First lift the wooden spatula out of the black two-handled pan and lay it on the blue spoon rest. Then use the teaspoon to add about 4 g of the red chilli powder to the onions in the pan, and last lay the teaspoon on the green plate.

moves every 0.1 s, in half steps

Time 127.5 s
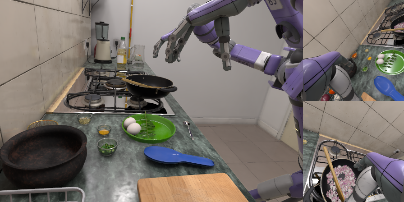C520 R521531481500600500407500537096t515488623i521606624m504606625r487607622e598516513 L526514357500600500593500463096t515512623i521394624m504394625r487393622e589505298

hold
hold
L497504497500502500500
L493508494498504501500
L488514492499506503500e500514496
L485520489497508503500e498516496
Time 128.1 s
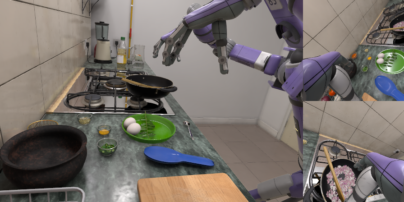C520 R521531481500600500407500537096t515488623i521606624m504606625r487607622e598516513 L525516356499600500592500461096t515512623i521394624m504394625r487393622e589507298

L482526488495512504500e496524495
L476534489494516507500e494528496
L471540488494518507500e490538496
L468544492492522508500e486542497
L464552498490526508500e481542501
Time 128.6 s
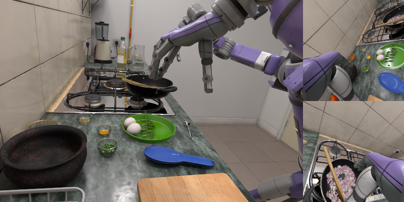C520 R521530481500600500407500537096t515488623i521606624m504606625r487607622e598516513 L517526353492600494583503445096t515512623i521394624m504394625r487393622e587515297

L460558504488530512500e479544502
L460560513486534513500e474548506
L458560524485538515500e469548513
L456566536481542517500e460550519
L454564550478546520500e459542522
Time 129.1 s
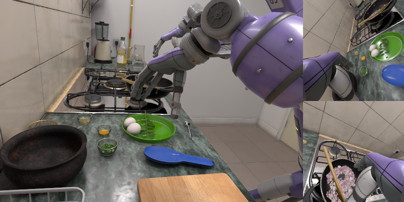C520 R521531481500600500407500537096t515488623i521606624m504606625r487607622e598515513 L505543358476596485559502419096t515512623i521394624m504394625r487393622e579528300

L455558564475550523500e452538531
L458554576474554526500e453532533
L461554588471560530500e448524541
L464546595466562534500e449516543
L468536605464562537500e447508549
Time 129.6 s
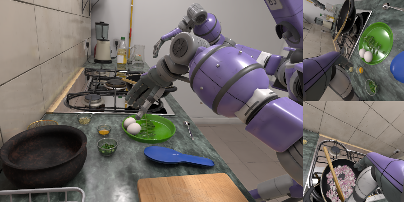C520 R521530481500600500407500537096t515488623i521606624m504606625r487607622e598516513 L494555378447583482517489402096t515512623i521394624m504394625r487393622e565536310

L476528612462564540500e446500553
L481522614461566542500e448492557
L488516616458568544500e451484558
L493508612455568547500e454474561
L498504607454566550500e459466558
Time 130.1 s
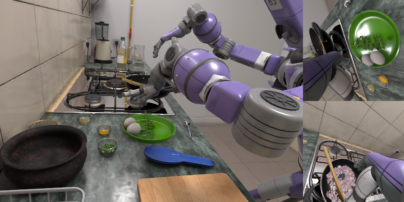C520 R521530481500600500407500537096t515488623i521606624m504606625r487607622e598516513 L488558412411545504469445422096t515512623i521394624m504394625r487393622e552533325

L502502601454564550500e465460556
L505500589453562548500e471456556
L507498579453560548500e477454553
L509498572453556548500e482452549
L510500559454550545500e486452545
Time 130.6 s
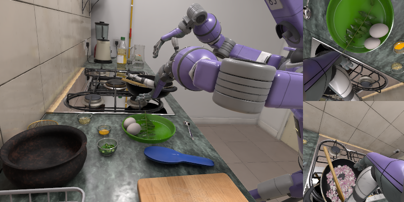C520 R521531481500600500407500537096t515488623i521606624m504606625r487607622e598516513 L489557436410514541474407473096t515512623i521394624m504394625r487393622e544521340

Re498498501 L508496551456548545500e491450541
L506498541459544541500e496454536
L505500533461538536500e499454533
L503498523464532533500e502458525
L501498517470526528500e503464523
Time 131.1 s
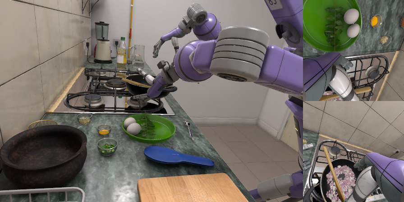C520 R521531481500600500407500537096t515488623i521606624m504606625r487607622e598515513 L491556446427505568505401513096t515512623i521394624m504394625r487393622e543509349

L500500511474522522500e503472518
L499496507479518517500e503476518
L500498504482512514500
L499500503489508509500
L501500502495504504500
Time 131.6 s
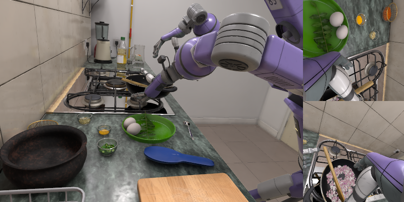C520 R521531481500600500407500537096t515488623i521606624m504606625r487607622e598516513 L491556448435507576521406526096t515512623i521394624m504394625r487393622e544504353

hold
hold
hold
R507498506 L498500501t500495501i500505501m500506500r500506500
R515498515 L497500503t500489501i500511501m500511500r500511500
R527494528 L496500506t500489501i500512501m500512500r500512500
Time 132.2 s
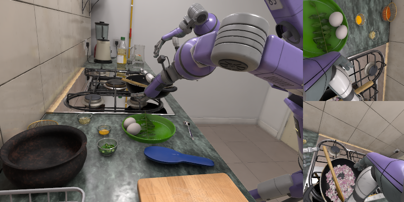C520 R522530483500600500407500537096t515488623i521606624m504606625r487607622e599516514 L491556448435507576521406526092t515507624i521400625m504399625r488399622e544504353

R538492543 L493502509t500488500i500512500m500512500r500512500
R549490553 L491502510t500488500i500511500m500512500r500512500
R555490557 L493502509t500488500i500511500m500512500r500512500
R558488560 L493500509t500487500i500511500m500512500r500512500
R559488562 L491500510t500488500i500512500m500512500r500512500
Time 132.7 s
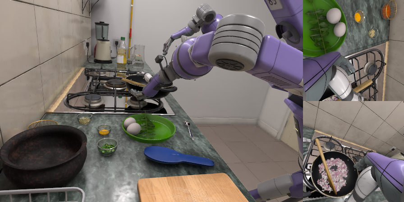C520 R535528496500600500407500537096t515488623i521606624m504606625r487607622e612517524 L489556450435507576521406526055t515489624i521418626m504418625r488418622e543504356

R559488562 L491500510t500490500i500512500m500512500r500512500
R559490562 L490502508t500491500i500507500m500510500r500510500
R556488561 L492502508t500493500i500506500m500505500r500505500
R556488561 L491502510t500497500m500503500r500503500
R551488554 L494500511t500501500i500501500m500501500
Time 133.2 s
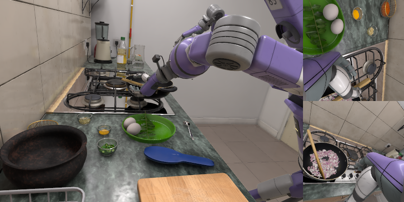C520 R550525513500600500407500537096t515488623i521606624m504606625r487607622e629518532 L487556453435507576521406526030t515476624i521431626m504431625r488431622e543504359

R543492545 L493500509499500503500t500496499i500504499m500503499
R532492534 L490500508t500498500i500501500m500501500
R520496522 L490502508t500496499i500503499
R508498510 L491502510t500500501i500499500
L491500510
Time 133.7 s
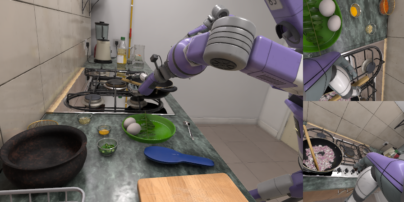C520 R558523520500600500407500537096t515488623i521606624m504606625r487607622e637519534 L485557455435506576522406526025t515473624i521434625m504432625r488432622e542505362

R500500500 L491500510
L490502508
L493502509t500500499
L493500509
L493500509
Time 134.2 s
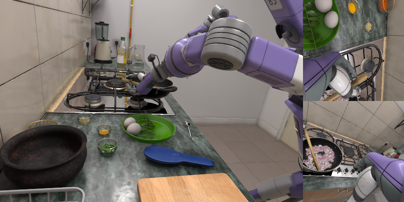C520 R558523520500600500407500537096t515488623i521606624m504606625r487607622e637519534 L482557458435506576522406527026t515474624i521432625m504432625r488432622e542505365

L492502508
L494500507
L495500504
hold
hold
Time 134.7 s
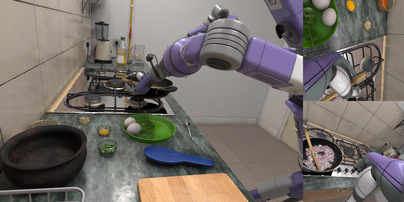C520 R558523520500600500407500537096t515488623i521606624m504606625r487607622e637519534 L481557459435506576522406526027t515474624i521432625m504432625r488432622e542506367

Lt500499500i500502500m500503500r500503500
Lt500496500i500504500m500505500r500505500
Lm500505500r500505500
Li500504500m500505500r500505500
Lt500497501i500504501m500505500r500505500
Li500504501m500505500r500505500
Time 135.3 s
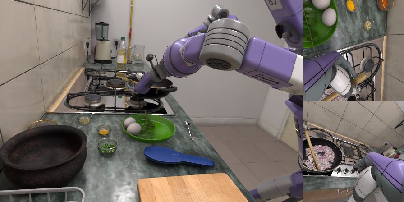C520 R558523520500600500407500537096t515488623i521606624m504606625r487607622e637519534 L481557459435506576522406526017t515470624i521438625m504439626r488439622e542506367

Lt500496500i500505500m500506500r500505500
Lt500494500i500507500m500506500r500505500
Lt500496499i500507499m500501499r500505500
Lt500499499i500507499m500500499r500501500
Lt500492498i500504499m500504499r500502499
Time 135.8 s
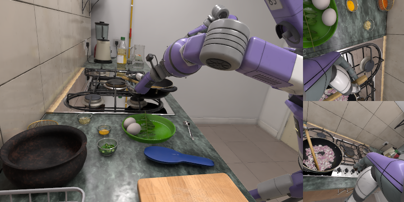C520 R558523520500600500407500537096t515488623i521606624m504606625r487607622e637519534 L481557459435506576522406527010t515469625i521444626m504443626r487444622e542506367

Lt501483495i499507497m500506498r500503499
Lt502475491i499510495m500508497r500504499
Lt502475491i499512495r501504498
Lr501505498
Li499513495m501508497
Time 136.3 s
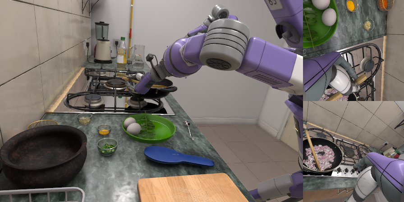C520 R558523520500600500407500537096t515488623i521606624m504606625r487607622e637519534 L481557459435506576522406527007t515467625i521444626m503444626r487445622e542506367

Lr500503499
hold
hold
L500498500
L500492500e503488503
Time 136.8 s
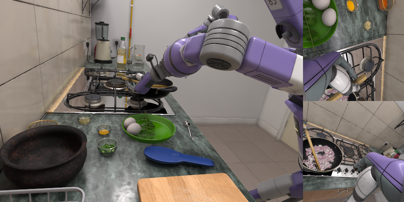C520 R558523520500600500407500537096t515488623i521606624m504606625r487607622e637519534 L481557459435506576522406527007t515467625i520445626m504445626r487445622e542506367

L500482500
L503468501
L500454500
L500440500
L500434500
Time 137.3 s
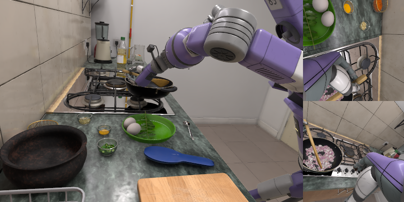C520 R558523520500600500407500537096t515488623i521606624m504606625r487607622e637519534 L481547459435506576522406527007t515467625i520445626m504445626r487445622e544499366

L500438500m501508496r501504498
L500448500
L500460500e503494492
L500476500e499504492
L498490501e498506494
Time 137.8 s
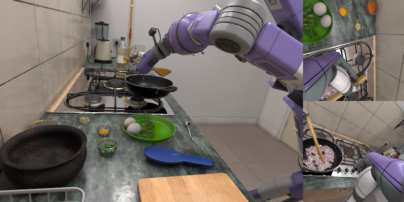C520 R558523520500600500407500537096t515488623i521606624m504606625r487607622e637519534 L481535459435506576522406527007t516467625i520445626m505445626r487445622e545496365

hold
L500500500t501477492m500508496r500502499
hold
hold
L505500496499498498500
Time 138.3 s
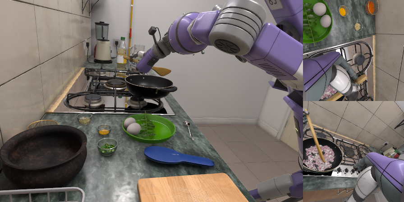C520 R558523520500600500407500537096t515488623i521606624m504606625r487607622e637519534 L481534459435506576522406527007t516467625i520445626m504445626r487445622e545496365

L510500492498492496500
L520498485497484493500
L528496479495478487500
L535496474494472485500
L538498471493470483500e505490507
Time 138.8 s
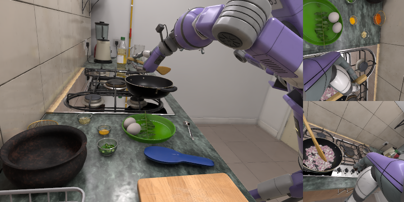C520 R558523520500600500407500537096t515488623i521606624m504606625r487607622e637519534 L486534454425515565510406533007t515467625i520445626m504445626r487444622e547492365

L539498468492468482500e503494507
L540502466494466481500
L541500468494466481500i500512495m500509495
L539502468496466480500
L539502468498466479500
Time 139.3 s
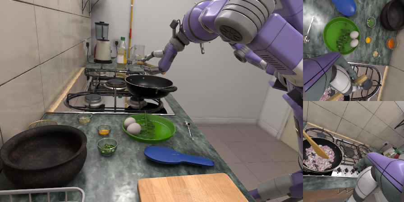C520 R558523520500600500407500537096t515488623i521606624m504606625r487607622e637519534 L497535445413531539484409537007t515467625i521445626m504445625r487444622e549489368

L538504467498466479500
L538506467498468479500e495508504
L538506467500468480500
L536508467502466480500
L536506467502466480500
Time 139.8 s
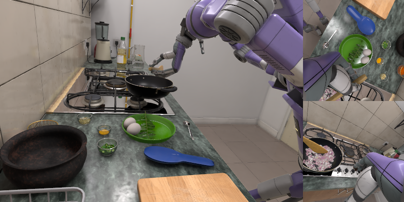C520 R558523520500600500407500537096t515488623i521606624m504606625r487607622e637519534 L507537435413547512457414528007t515467625i522445626m504445625r487444622e549489368

L538508467502466480500
L537508465504468479500
L536510463506468478500
L536510463507468480500e501500478
L537512465507468480500
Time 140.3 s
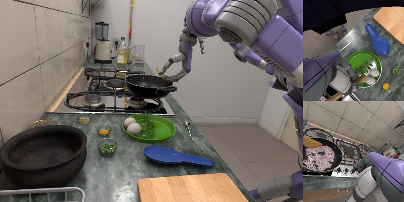C520 R558523520500600500407500537096t515488623i521606624m504606625r487607622e637519534 L516540425422562492438423511007t515467625i522445626m504445625r487444622e548490364

L538512462509466479500
L536514463509468481500
L536514461510468483500
L536514463512468482500
L538516460514468481500e507512445
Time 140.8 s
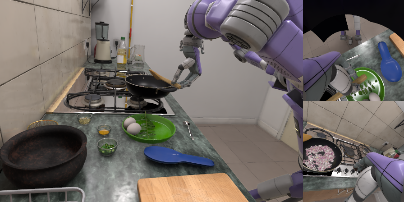C520 R558523520500600500407500537096t515488623i521606624m504606625r487607622e637519534 L528544414441577475425436482007t516467625i522445626m504445625r487444622e548493353

L538518460515468483500
L538518460515468483500
L538518460515468485500
L539520458517468484500e512542430
L539522458517468484500e516546426
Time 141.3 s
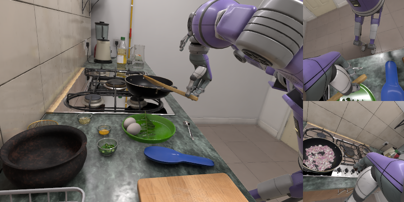C520 R558523520500600500407500537096t515488623i521606624m504606625r487607622e637519534 L539549403460588472427452452007t516467625i522445626m504445625r487445622e551499336

L538524456515470485500
L540524455515468485500
L540524457515468485500
L540526457517468484500
L540528455518468486500
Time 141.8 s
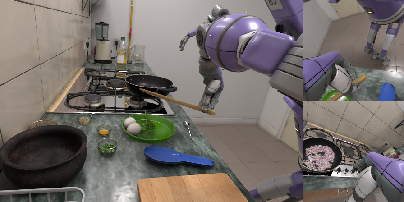C520 R558523520500600500407500537096t515488623i521606624m504606625r487607622e637519534 L550556392481595477439470426007t516467625i522445626m504445625r487445622e560510317

L537528454519468488500
L535528455517470489500
L531530454517470489500t500477492m501510495
L530532453519468490500
L534532451520468491500
